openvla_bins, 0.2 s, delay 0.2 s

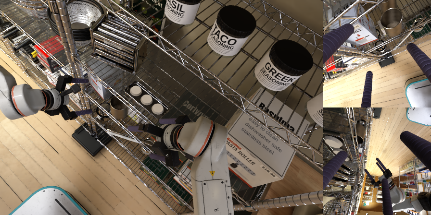R -40 87 656, -55 7 83, 16 99 2, 116. L -309 -40 799, 32 -10 94, 56 83 -10, 116. Camera 937, 17 -48 -86

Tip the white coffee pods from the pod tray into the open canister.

130 114 137 164 124 80 255 132 143 151 145 138 132 255
